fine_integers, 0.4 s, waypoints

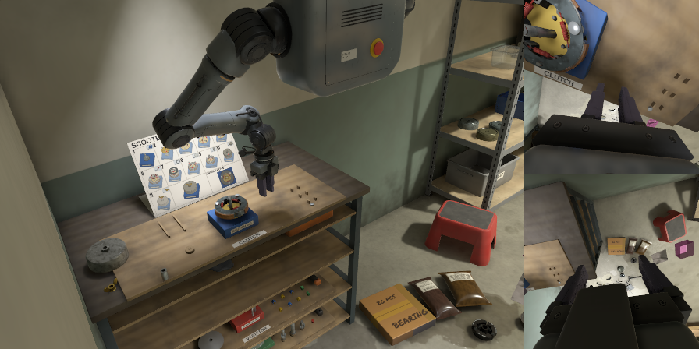R 454 -485 380, 0 0 -100, 0 -100 0, 94. L 213 121 121, 0 0 -100, 26 -97 0, 28. Base. Camera -834 756 899, 74 -44 -50, -54 -84 -7
45377,-48537,38044,31402,-2,3,9400,21269,12086,12064,-31136,-4058,-29,2794,0,0,0

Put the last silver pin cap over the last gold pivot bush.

45295,-48538,38029,31416,-1,1,9400,16250,-1740,7128,-31363,-283,1,2794,-3,-2,1
